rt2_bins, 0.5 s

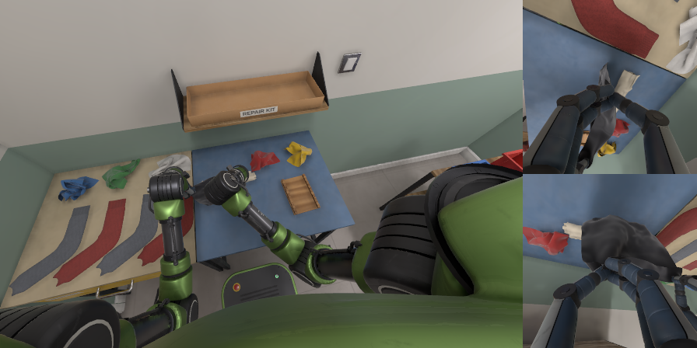R 492 13 1016, 46 19 -87, -46 89 -5, 0, tips 0 -8 145, 12 2 147, -12 3 147. L 498 181 998, 17 -8 -98, 95 28 14, 0, tips 0 7 143, 12 -3 144, -12 -1 145. Base. Camera 100 -15 1669, 51 -12 -85, -23 -97 0

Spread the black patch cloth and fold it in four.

0 94 127 94 128 139 123 255 128 128 128 128 128 128 128 128 128 96 128 96 127 133 128 255 128 128 128 128 128 128 128 128 128 128 128 128
